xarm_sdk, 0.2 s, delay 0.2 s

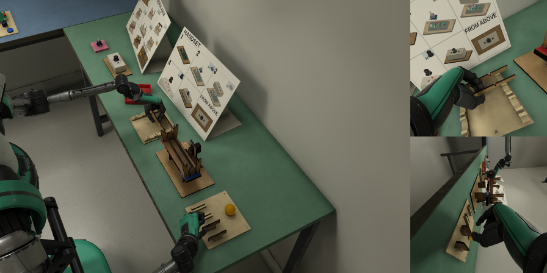R 535 -297 64, 74 10 -66, 1 99 16, 7, tips 15 31 124, 15 63 125, 7 43 74, -10 40 66, -21 39 60. L 615 249 35, 0 -26 -97, -100 0 0, 13, tips 15 -32 125, 24 -60 125, 6 -61 126, -10 -40 66, -22 -39 59. Base. Camera 183 -857 1266, 35 56 -75, 87 -49 4
right.set_servo_cartesian([534.8, -297.0, 63.9, 166.8, 47.2, 169.5])
right.set_gripper_position(66)
right.move_thumb(15.1, 30.8, 124.2)
right.move_index(15.4, 63.4, 125.4)
right.move_middle(6.6, 43.1, 73.7)
right.move_ring(-9.9, 40.1, 65.8)
right.move_little(-21.0, 38.8, 59.6)
left.set_servo_cartesian([614.9, 248.8, 35.5, 179.9, -15.1, -90.1])
left.set_gripper_position(118)
left.move_thumb(14.5, -32.3, 124.6)
left.move_index(23.7, -60.3, 124.9)
left.move_middle(6.0, -61.1, 125.6)
left.move_ring(-9.6, -40.4, 66.0)
left.move_little(-21.7, -39.4, 59.2)
base.move(0.0, 0.0, 0.0)

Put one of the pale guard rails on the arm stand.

right.set_servo_cartesian([534.9, -296.9, 64.1, 166.8, 47.2, 169.5])
right.set_gripper_position(67)
right.move_thumb(15.1, 30.6, 124.2)
right.move_index(15.2, 63.2, 125.3)
right.move_middle(6.2, 43.3, 73.4)
right.move_ring(-9.9, 40.2, 65.8)
right.move_little(-20.7, 38.7, 59.6)
left.set_servo_cartesian([615.1, 248.8, 35.2, 179.9, -15.1, -90.1])
left.set_gripper_position(71)
left.move_thumb(14.5, -36.8, 124.6)
left.move_index(23.7, -57.8, 125.9)
left.move_middle(6.0, -57.1, 125.6)
left.move_ring(-9.6, -40.4, 66.1)
left.move_little(-21.6, -39.4, 59.2)
base.move(0.0, -0.1, 0.0)
